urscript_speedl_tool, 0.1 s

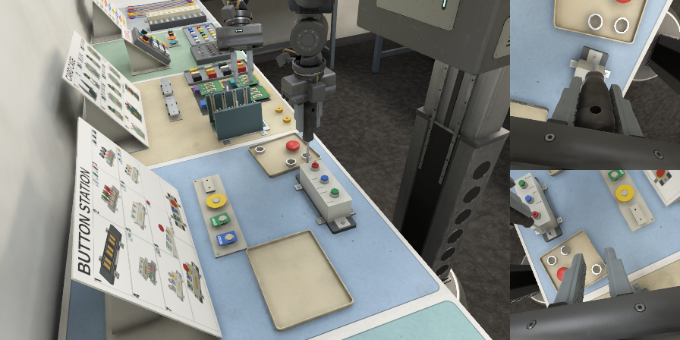R -57 380 843, 3 83 -55, -100 0 -6, 24. L 89 455 732, 0 100 0, 92 0 39, 33. Base. Camera 617, -5 62 78, 100 8 0

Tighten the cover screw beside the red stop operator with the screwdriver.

speedl(in_tool([0.000, 0.000, 0.000, 0.00, 0.00, 0.00]), a=5) # right
rq_move(199) # right
speedl(in_tool([0.003, 0.005, 0.001, -0.01, 0.00, 2.14]), a=5) # left
rq_move(254) # left
set_base([0.000, 0.000, 0.00])
